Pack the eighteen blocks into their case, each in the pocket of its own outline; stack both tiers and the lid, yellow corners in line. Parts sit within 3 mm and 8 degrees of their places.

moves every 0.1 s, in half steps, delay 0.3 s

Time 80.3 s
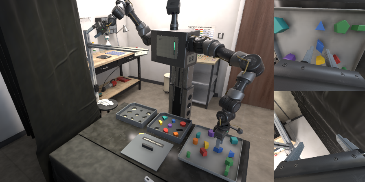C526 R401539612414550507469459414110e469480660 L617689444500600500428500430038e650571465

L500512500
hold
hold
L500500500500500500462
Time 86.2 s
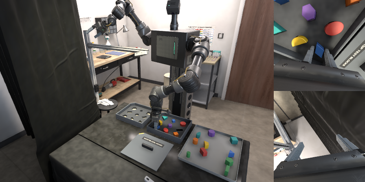C526 R401539612414550507469459414110e469481661 L528696501500600500468500405035e571594472

L569460425500466500500e586466455
L578484416500466500500e597478462
L584498411502466498500e602486470
L582500411500466500493e598484476
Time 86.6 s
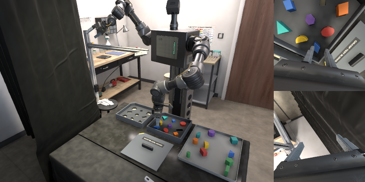C526 R401540612414550507469459414110e469480660 L532684496500600500477500403035e577585466

L580500412500466500500e597484482
L582500411500466500500e591482487
L580500412500466500500
L582500411500466500500
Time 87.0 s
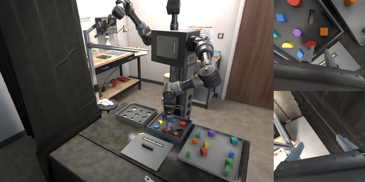C526 R402539612414550507469459414110e469480660 L548682479500600500501500400035e596581460

L580500412500466500500
L582500411500466500500
L580500412500466500500
L580500412498466500500e551482505
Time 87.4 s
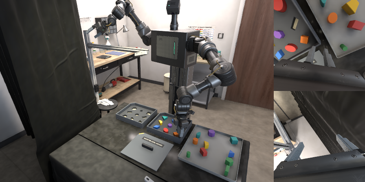C526 R401539612414550507469459414110e469481661 L563682461500600500524500403028e614578458

L582500411498466500500
L580498412500466500500
L582500411500466500500
L580502412500466500500
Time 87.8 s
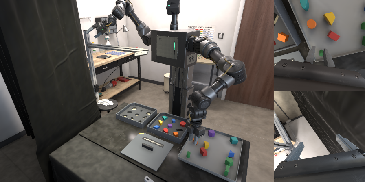C526 R401539612414550507469459414110e469480661 L580682443500600500546500411028e626576458

L580504414500466498500
L578506414498466498500
L572512420498470498500
L562518434498474500500
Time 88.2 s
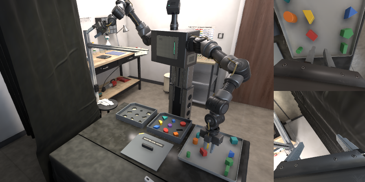C526 R401539612414550507469459414110e469480661 L596682425500600501566501425028e631575459

L542524454500484500500
L523526474
L507524489
L502518498
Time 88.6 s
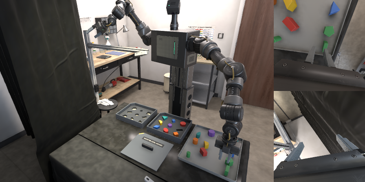C526 R402539612414550507469459414110e469480661 L610684410500600500580500440028e625580459

hold
L502504500
hold
hold
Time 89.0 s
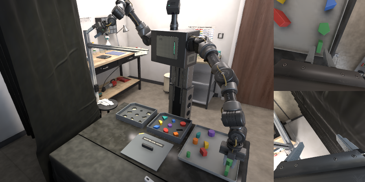C526 R401539612414550507469459414110e469480660 L613689406500600501582501442028e617587461

hold
L498518498e484514506
L498534498500498500500e461540514
L496538498e458548518
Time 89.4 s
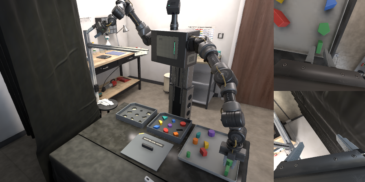C526 R402539612414550507469459414110e469480660 L613689406500600500582500442028e617588461

L498526498e472540517
L500512500e487520509
Le494508505
hold
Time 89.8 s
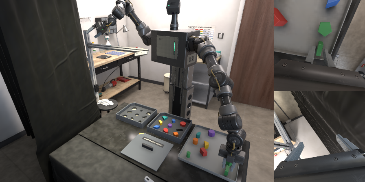C526 R402539612414550507469459414110e469480660 L613694406500600501582500443028e611594463

L500500500500500500472
hold
hold
hold
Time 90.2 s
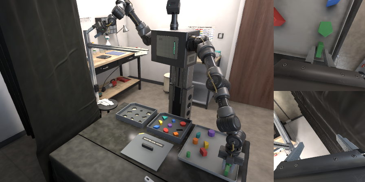C526 R402539612414550507469459414110e469480660 L613696406500600500582500443028e609596464

L502496500
L502472500
L500444504
L488428523500510500500
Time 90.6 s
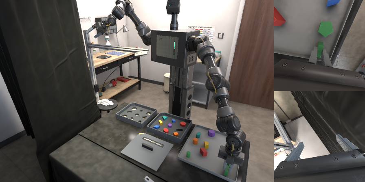C526 R401539612414550507469459414110e469480660 L613696406500600500582500443015e609596464

L478426542500520500500
L466438564500528500500
L456458587502532502500
L448478604502534502500
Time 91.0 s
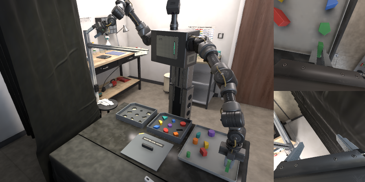C526 R401540612414550507469459414110e469480660 L612688407500600500581500442015e620585460

L445490610502534500500
L445498612502536500500
L445500612502536500500
L447500610502536502500
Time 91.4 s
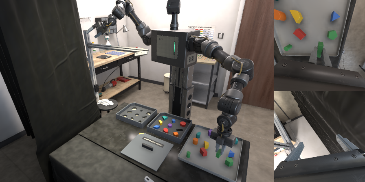C526 R402539612414550507469459414110e469480660 L604678422500600499567499426015e638575461

L447502610502536502500
L447502610502534500500
L445500610502534500500
L445500610500536500500
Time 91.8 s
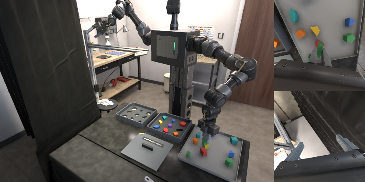C526 R401539612414550507469459414110e469480660 L594678444500600499547499412015e641575462

L447500610500536500500e443520490
L447502610502536500500
L444502608502534500500
L451516597500532500500
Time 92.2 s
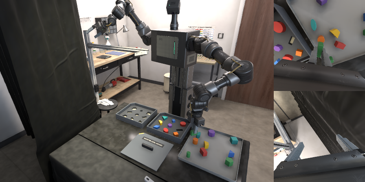C526 R401539612414550507469459414110e469480660 L583678466500600500524500403015e636578461

L462536578500526500500
L475548551500518500500
L488546525
L497536506
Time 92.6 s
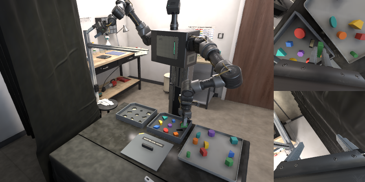C526 R401539612414550507469459414110e469480660 L573679487500600500501500400015e621585460

L502524500
L502514500
L500506500
hold
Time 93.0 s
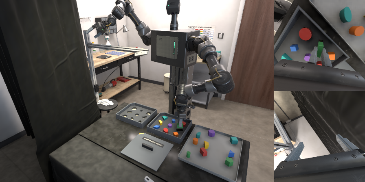C526 R401539612414550507469459414110e469480660 L569688494500600500493500400015e615592462

hold
hold
L500506498
L498512498
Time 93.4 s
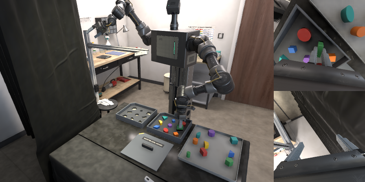C526 R401539612414550507469459414110e469480660 L569690494500600500493500400015e615593463

L498518500
L500520500
L500522500
L500520500
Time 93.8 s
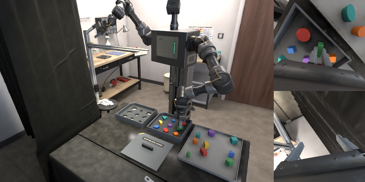C526 R401539612414550507469459414110e469480660 L569691494500600500493500400015e615594463

L500512500
L500506500
hold
hold
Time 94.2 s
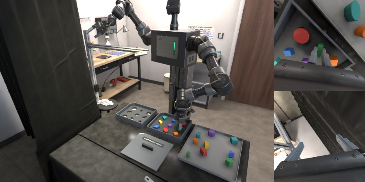C526 R401539612414550507469459414110e469480660 L569695494500600500493500400015e615596464

L500502500500500500510
hold
hold
hold
hold
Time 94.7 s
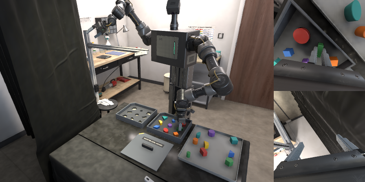C526 R401539612414550507469459414110e469480660 L569696494500600500493500400015e615597464

hold
L500482500
L500452500
L490430505500508500500e488460481
L478426518500524500500
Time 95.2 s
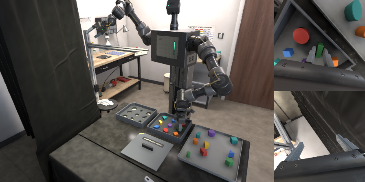C526 R401539612414550507469459414110e469480660 L569696494500600500493500400025e615597464

L457440536500536500500e431472489
L441464550500542498500e401484498
L429484557500542498500e380486506
L428496559500542498500e375488516
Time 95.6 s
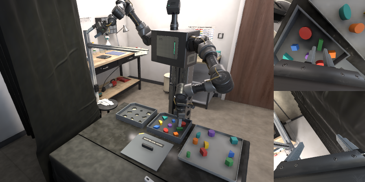C526 R402539612414550507469459414110e469480660 L567684495499600500486500401025e612591462

L428500561500542500540e380492526
L428500561500542500540e385490532
L430500561502542500540e389488539
L428498559500542500540e396488543
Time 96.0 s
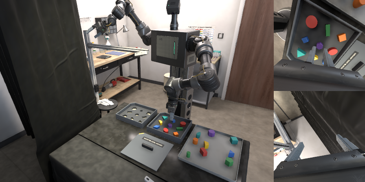C526 R401539612414550507469459414110e469480660 L555680505500600500459500409025e591588463

L428500559500542500535
L428500561500542500500
L428500561500540500500
L428500561500540500500
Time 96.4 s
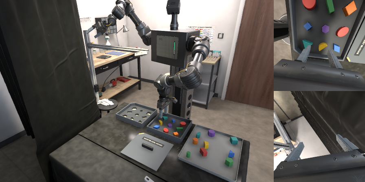C526 R401539612414550507469459414110e469480660 L540680517500600500434500425065e569586470

L430500559500542500500
L430502559500542500500
L430504559500542502500
L428508559500540502500e438494568
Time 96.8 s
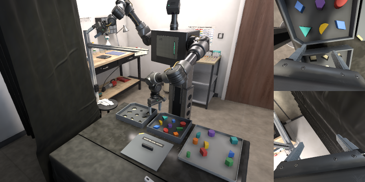C526 R401539612414550507469459414110e469480660 L526680530500600500416500446085e552586482

L435518553500536502500
L446534544500526500500
L467542529500516500500
L483542514
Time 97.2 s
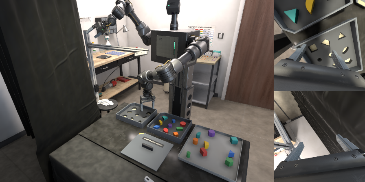C526 R401539612414550507469459414110e469480660 L512681542500600500404500473085e540586495

L498536502e509530509
L502526500e510524503
L502516500e508516501
hold
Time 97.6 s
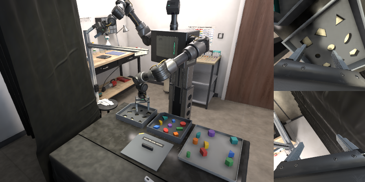C526 R401539612414550507469459414110e469481661 L504688548501600500401501486085e534590505

L500502500
hold
hold
L502512498
